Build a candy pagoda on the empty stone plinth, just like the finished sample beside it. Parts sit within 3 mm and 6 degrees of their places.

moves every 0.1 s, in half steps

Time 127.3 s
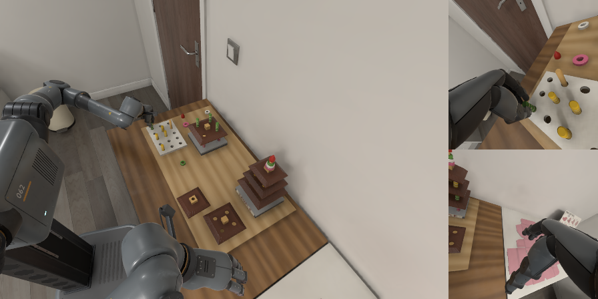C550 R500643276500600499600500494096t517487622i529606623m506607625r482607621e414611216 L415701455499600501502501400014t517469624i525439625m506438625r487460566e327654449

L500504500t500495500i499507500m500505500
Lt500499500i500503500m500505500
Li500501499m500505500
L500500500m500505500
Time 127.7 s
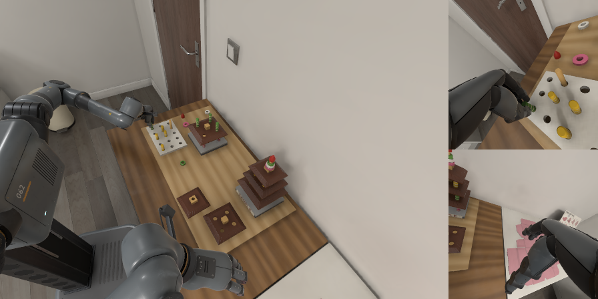C550 R500643276500600499600500494096t517487622i529606623m506607625r482607621e414611216 L415701455499600501502501400008t516468624i524442625m506444625r487460566e327654449

L500488500t500498499i500503499m500503500
L502474499t501493498i500506499m500501499r500500499
L514458495500502500500m500500499r500500497
R501500498 L530446489500506500500t501494499i500504499e531488514
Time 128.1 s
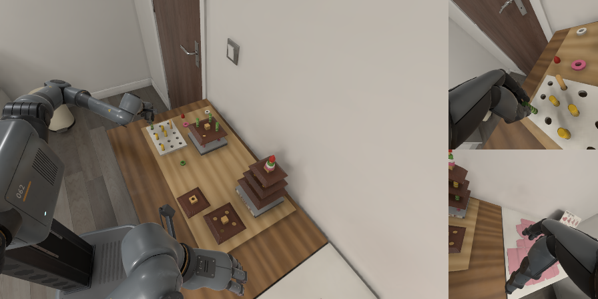C550 R500643276500600499600500494096t517487622i529606623m506607625r482607621e414611216 L417694454500600501501501400006t516467624i524444625m506445625r487460565e328654449

R501500498 L546438481500510500500r500500497e550466523
L560438476500512500500m500501499r500499498e563442529
L562444477500512500500e563430527
L559454478500510500500i500505498r500499498e561442518
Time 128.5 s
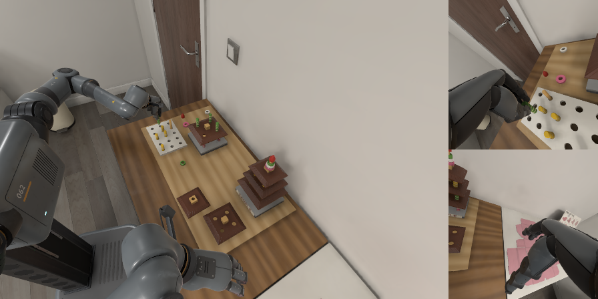C550 R501643276500600499600500494096t517487622i529606623m506607625r482607621e413611216 L428683450499600502494502400005t516466624i524443625m506445624r487459562e341643455

L571458473500512500500t501494498m500502499e574460511
L587460469498514499500e588474504
R501500502 L598466466499514498500r500500499e596484496
R502500501 L603476463501514498500e596490490
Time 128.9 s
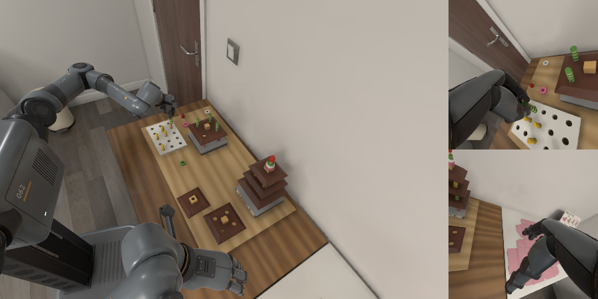C550 R501643276500600499600500494096t517487622i529606623m506607625r482607621e414611216 L446675444499600502484501401005t517466623i524444625m506445624r487459561e359637456

L594486465501514498500e585500485
L581492467499512498500e573512480
L569496473499510498500
L566500476501510498500
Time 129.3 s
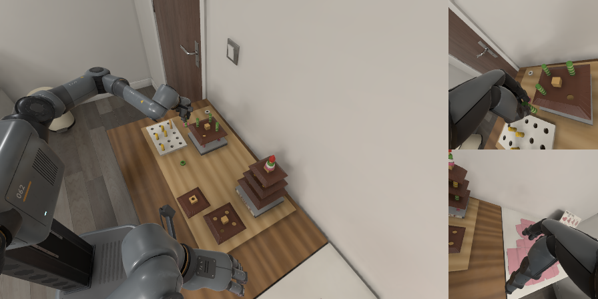C550 R501643276500600499600500494096t517487622i529606623m506607625r482607621e414611216 L464673437499600502476501403005t517466623i524444625m506445624r487459560e377639452

L578502471501512498500
L590504465501512498500
L583510468501512498500
L562514477499510498500
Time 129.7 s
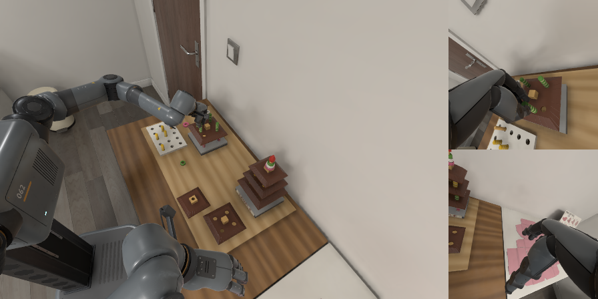C550 R501644276500600499600500494096t517487622i529606623m506607625r482607621e414611216 L483675430499600502467502406005t517466623i524444625m506445624r487459560e391641444

L532514488
L509512498
L499508502
L498504501
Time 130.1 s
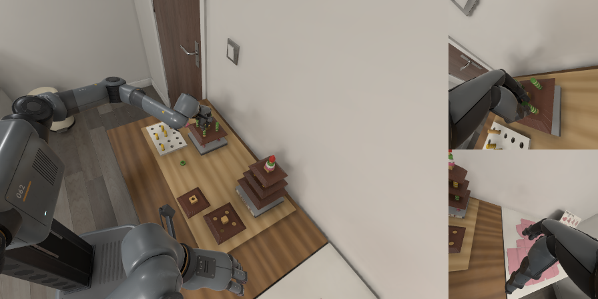C550 R500643276500600499600500494096t517487622i529606623m506607625r482607621e414611216 L486677429500600501465501406005t517466623i524444625m506445624r487459560e394642442

hold
R500500500
hold
L498504499502500499500
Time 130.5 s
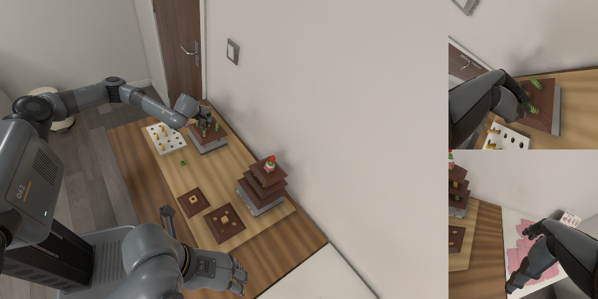C550 R501643276500600499600500494096t517487622i529606623m506607625r482607621e414611216 L486677429501600502466502406005t517466623i524444625m506445624r487459560e394643442

L498508499505500497500
L498512501503500497500
L499512502
L500510500
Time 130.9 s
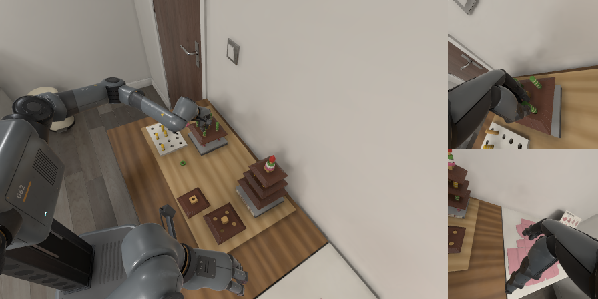C550 R501643276500600499600500494096t517487622i529606623m506607625r482607621e414611216 L486680429502600503466504406005t517466623i524444625m506445624r487459560e393644442

L501508498
hold
hold
hold
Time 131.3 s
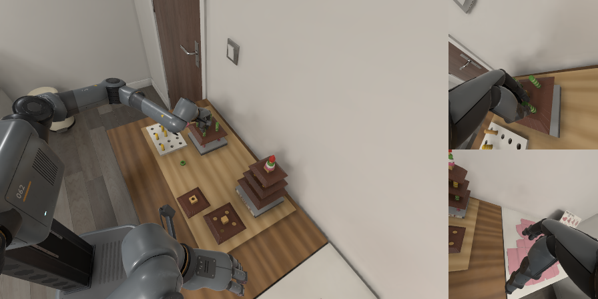C550 R501643276500600499600500494096t517487622i529606623m506607625r482607621e414611216 L486680429502600503466504406005t516466623i524444625m506445624r487459560e393644442

Lt500497499i500502499m500501500
Lt500499500i500501500m500501500
Lt500501500i500499500m500499500
Lt500502500i500498500m500498500
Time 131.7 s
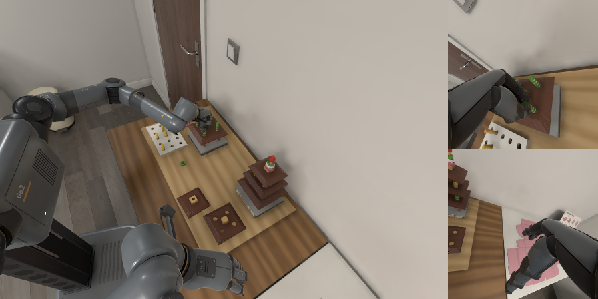C550 R501643276500600499600500494096t517487622i529606623m506607625r482607621e414611216 L486680429502600503465504406007t516467624i524443625m506445624r487459560e393644442

Lt500502500i500498500m500497500
L499500502t500503500i500497500m500496500e499490504
Lt500508500i501490500m500490500r500501502e497494503
Lt501512500i501486499m500485500r500501504
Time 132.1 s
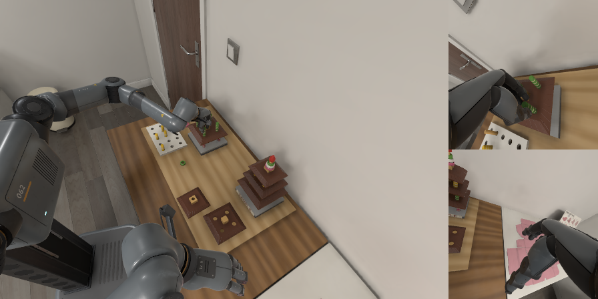C550 R501643276500600499600500494096t517487622i529606623m506607625r482607621e414611216 L486680429502600503465504406020t516473624i525436625m506437624r487459561e393643442

Lt501509500r500501505
Lt500504500r500500504
Lt500501500i500498500
hold
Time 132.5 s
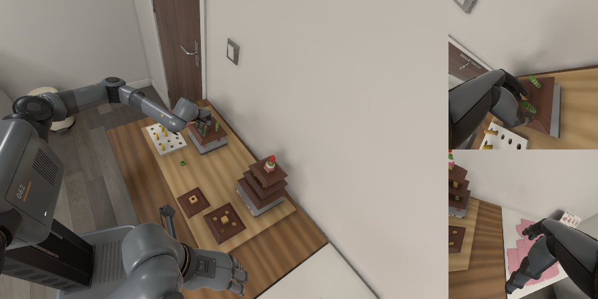C550 R501643276500600499600500494096t517487622i529606623m506607625r482607621e414611216 L486680429502600503465504406035t517479624i526427624m506428624r487460566e393643442

L498494499r500500501
L498480499
L502460494500504500500
L505444481500510500500
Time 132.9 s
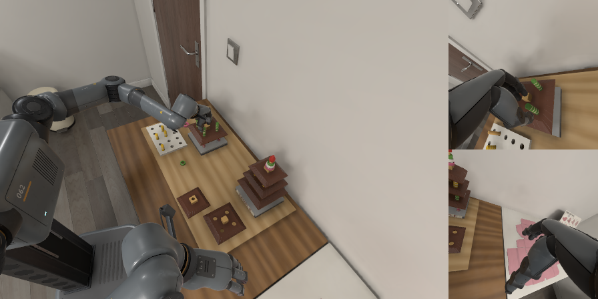C550 R501643276500600499600500494096t517487622i529606623m506607625r482607621e414611216 L486675428502600503463504407036t517480624i526427624m506427624r487460567e393642442

R499500498 L509446467500512500500
L511466457500512500500
L512486454500510500500
L512500455499508502500e521496485
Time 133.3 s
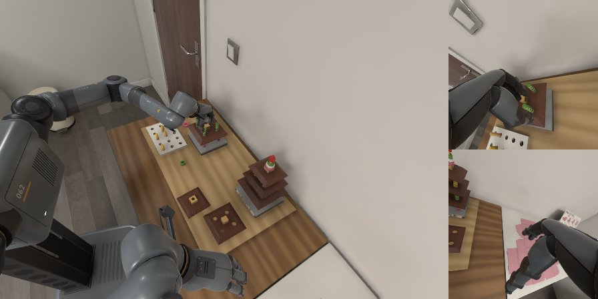C550 R500643276500600499600500494096t517487622i529606623m506607625r482607621e413611216 L488668419503600503456504410036t517480624i526427624m506427624r487460567e397640440

L515510444499510502500e523496481
L520516425500514500500e533506469
L524522407500518500500e540514459
L529528398500520500500e541514453
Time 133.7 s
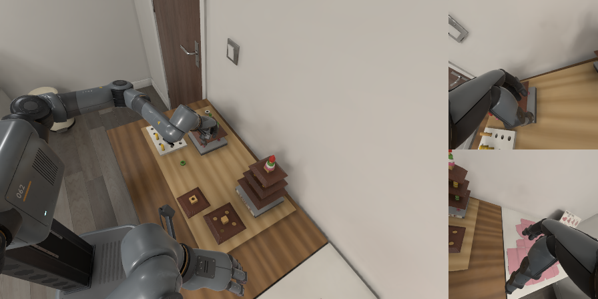C550 R500643276500600499600500494096t517487622i529606623m506607625r482607621e413611216 L493672402502600503446503416036t517480624i526427624m506427624r487460567e404641434

L529532396500520500500e540516448
L528532394498520499500e539512446
L525534397498520501500e537510444
R499500502 L526532399500520500500e534510441
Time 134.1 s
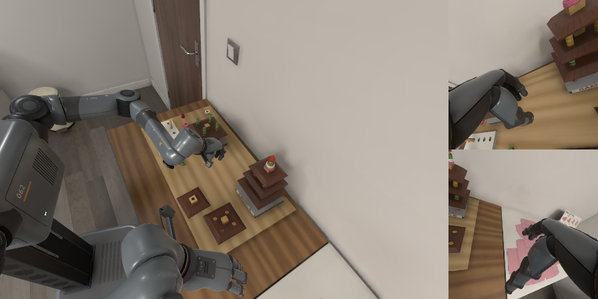C550 R500643276500600499600500494096t517487622i529606623m506607625r482607621e413611216 L499680379501600502434502425036t517480624i526427624m506427624r487460567e413643422

L527534397500520500500e533508436
L527534397498520499500e529506435
L527536397498520499500e526506430
R500498500 L527534397500520500500
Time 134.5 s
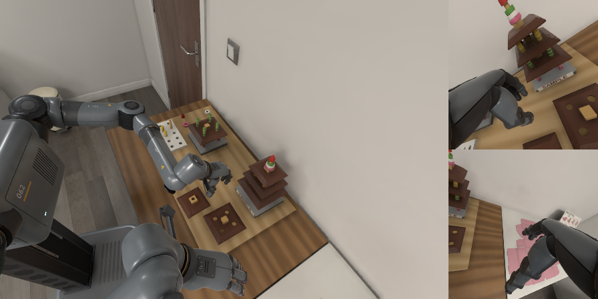C550 R501643276500600499600500494096t517487622i529606623m506607625r482607621e414611216 L505687357501600502423502436036t517480624i526427624m506427624r487460567e420645407

L524538399500520500500
L526538401498520499500
L523538413498518499500
L517534434498514499500
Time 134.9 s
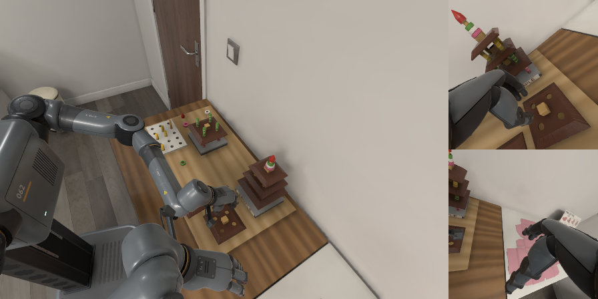C550 R501643276500600499600500494096t517487622i529606623m506607625r482607621e414611216 L510694338501600502416501446036t517480624i526427624m506427624r487460567e423646389

L511526457498508499500
L505518483
L501512498501502498500
L501506502
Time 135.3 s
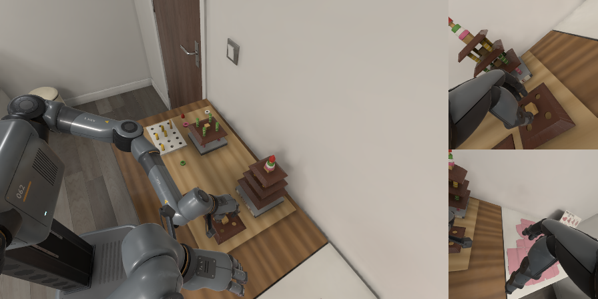C550 R501643276500600499600500494096t517487622i529606623m506607625r482607621e414611216 L511699333501600502414502450036t517480624i526427624m506427624r487460567e423647383

hold
hold
hold
L498510501t500495500i500504500m500504500e501498504
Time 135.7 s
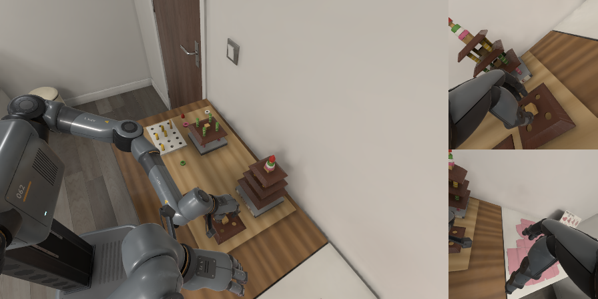C550 R501643276500600499600500494096t517487622i529606623m506607625r482607621e414611216 L511699333501600502414502450036t517480624i526427624m506427624r487460567e423647383

L497522503
L497528503t500495500i500504500m500504500
L498528501t500496500i500504500m500504500
L500518500t500496500i500504500m500504500
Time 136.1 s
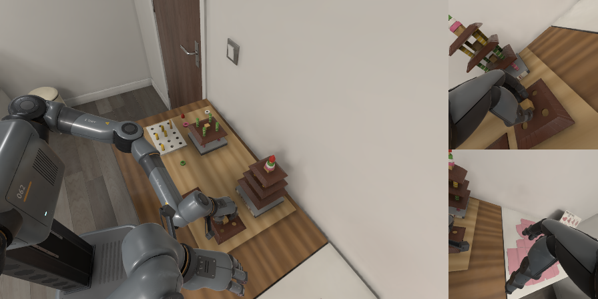C550 R501643276500600499600500494096t517487622i529606623m506607625r482607621e414611216 L511705333501600501414502449024t517473624i525433624m506433624r487460567e422649383

L500510500t500496500i500504500m500504500
Lt500501500i500504500m500504500
Li500504500m500501500
Lt500498499i500499500
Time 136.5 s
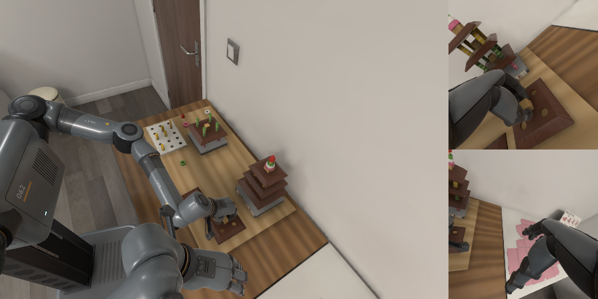C550 R501643276500600499600500494096t517487622i529606623m506607625r482607621e414611216 L511706333501600501414502449021t517474624i525437625m506436624r487460567e422650383

Lt501493498i500501499m500501499r500500499
Lt501490498i500502499m500502499r500500497
Lm500503499
L499490502t500493499r500500497
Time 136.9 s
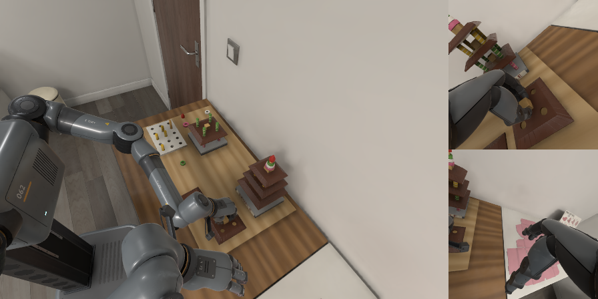C550 R501643276500600499600500494096t517487622i529606623m506607625r482607621e414611216 L511706333501600501414502449018t517470623i525436624m506436624r487460564e422650383

L498476508t500494499r500500497
L495462526r500500497
L492452547m500504499r500500497
L486444569
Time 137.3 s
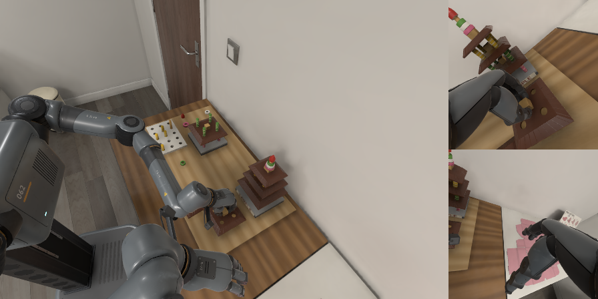C550 R501643276500600499600500494096t517487622i529606623m506607625r482607621e414611216 L510699338501600502414502449018t517470623i525435624m506436624r487460561e422648390

L483440582r500499497e492480585
L483440591e486478587
L483442591e478480583
L481444590i500504499r500499499e475478578
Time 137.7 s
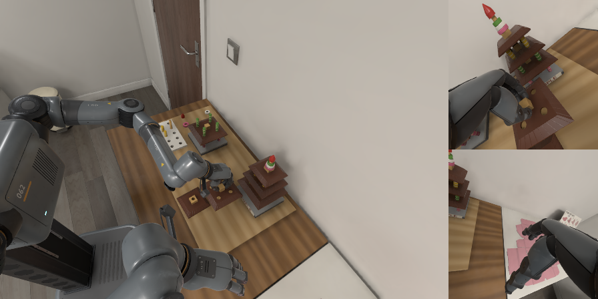C550 R501643276500600499600500494096t517487622i529606623m506607625r482607621e414611216 L506685360502600501414502449018t517471623i525436624m506436624r487459558e419644409

L481446588
L483448591
L482450594
L481454596
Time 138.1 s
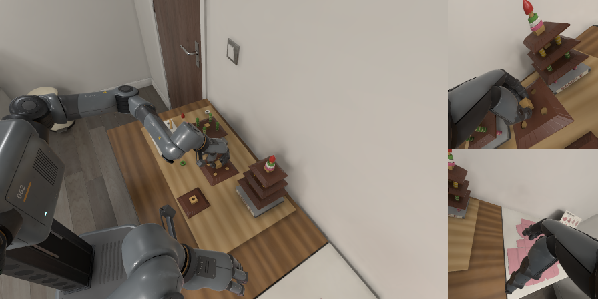C550 R501643276500600499600500494096t517487622i529606623m506607625r482607621e414611216 L502675377501600501414502450018t517471623i525436624m506436624r487458557e412640424

L478460600e455480563
L479464598e451476560
L480470600
L480476600
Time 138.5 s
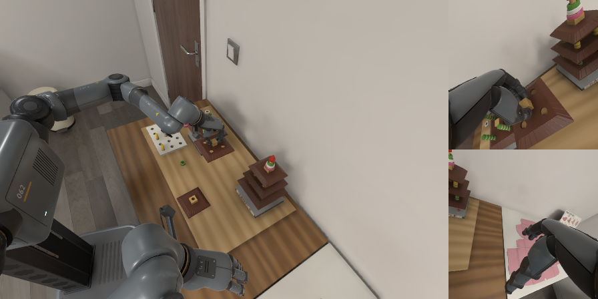C550 R501643276500600499600500494096t517487622i529606623m506607625r482607621e414611216 L497667401501600501414502449018t517471623i525436624m506436624r487458557e401636437

L481482596
L483490580
L488496561500498500500
L489498557
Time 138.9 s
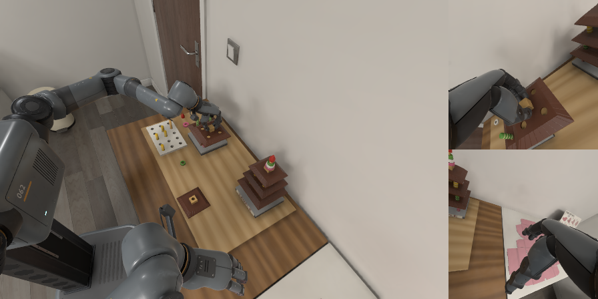C550 R501643276500600499600500494096t517487622i529606623m506607625r482607621e414611216 L494665418501600501414501449018t517471623i525436624m506436624r487458557e392635445

L487500565e465488522
L483502580e459486524
L480504592e452488525
L481508582
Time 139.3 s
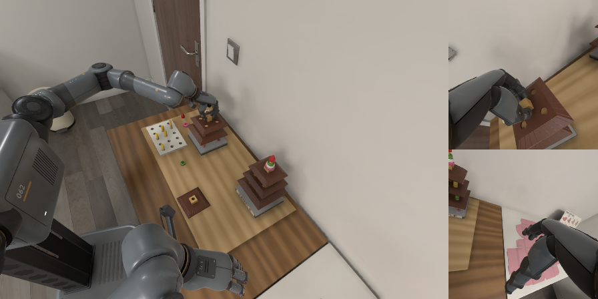C550 R501643276500600499600500494096t517487622i529606623m506607625r482607621e414611216 L491666433501600501414501449018t517471623i525436624m506436624r487458557e383632450

L487512559
L494512530
L500512506
L501506498
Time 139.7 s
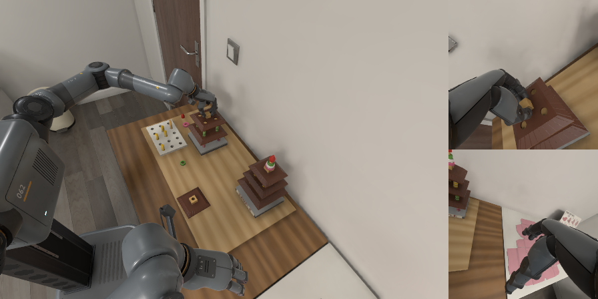C550 R501643276500600499600500494096t517487622i529606623m506607625r482607621e414611216 L489669441501600501414501449018t517471623i525436624m506436624r487458557e379633451

hold
R498500499
hold
hold
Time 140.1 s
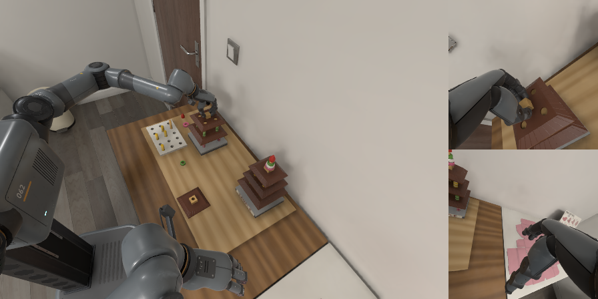C550 R501643276500600499600500494096t517487622i529606623m506607625r482607621e413611216 L489669441501600501414501449018t517471623i525436624m506436624r487458557e379633451

R500500500 L500498500
L500500500
L498504499501502502500
L496508499
